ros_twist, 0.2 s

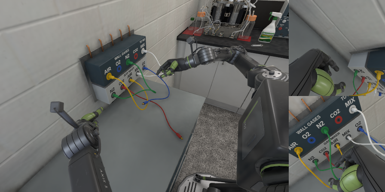R 486 -192 279, 52 72 -46, 73 -65 -20, 17, tips 15 24 124, 15 69 126, 6 44 74, -10 40 66, -22 39 59. L 610 147 284, 15 -95 -27, -75 -29 60, 17, tips 15 -24 124, 15 -69 125, 7 -43 74, -10 -40 66, -21 -39 59. Base. Camera 266 400 694, 35 -66 -66, -90 -44 -4

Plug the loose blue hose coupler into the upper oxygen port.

right_twist: {linear: {x: -0.092, y: -0.022, z: -0.141}, angular: {x: -0.07, y: -0.12, z: 0.66}}
right_gripper: {position: 0.017}
right_thumb: {thumb_x: 0.000, thumb_y: 0.000, thumb_z: 0.000}
right_index: {index_x: 0.000, index_y: 0.000, index_z: 0.000}
right_middle: {middle_x: 0.000, middle_y: 0.000, middle_z: 0.000}
right_ring: {ring_x: 0.000, ring_y: 0.000, ring_z: 0.000}
right_little: {little_x: 0.000, little_y: 0.000, little_z: 0.000}
left_twist: {linear: {x: 0.000, y: 0.000, z: 0.000}, angular: {x: 0.00, y: 0.00, z: 0.00}}
left_gripper: {position: 0.017}
left_thumb: {thumb_x: 0.000, thumb_y: 0.000, thumb_z: 0.000}
left_index: {index_x: 0.000, index_y: 0.000, index_z: 0.000}
left_middle: {middle_x: 0.000, middle_y: 0.000, middle_z: 0.000}
left_ring: {ring_x: 0.000, ring_y: 0.000, ring_z: 0.000}
left_little: {little_x: 0.000, little_y: 0.000, little_z: 0.000}
cmd_vel: {linear: {x: 0.000, y: 0.000}, angular: {z: 0.00}}
